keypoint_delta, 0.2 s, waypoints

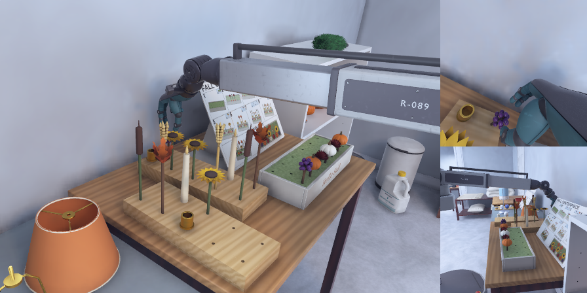R -122 437 1065, -1 100 0, -66 0 75, 49, tips 15 15 122, 24 80 123, 6 80 123, -9 31 78, -18 32 70. Base. Camera 579, 4 42 90, 100 -9 0

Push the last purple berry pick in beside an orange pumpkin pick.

R499520500497500503503500496t500500500i500499500m500499500r500500500l500500500 B500500500
